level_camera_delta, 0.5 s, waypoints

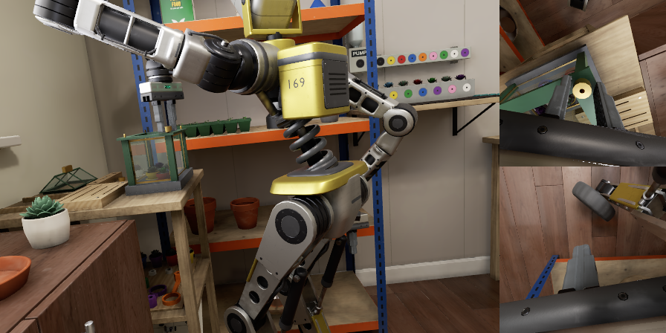R 301 505 1084, 0 99 -14, -98 -3 -20, 0. L -232 24 935, 0 100 0, -59 0 -80, 31. Base. Camera 1033, -2 17 99, 99 10 0

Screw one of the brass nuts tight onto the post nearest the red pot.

R501500500500500501501 L500501500500376500500 B500500500
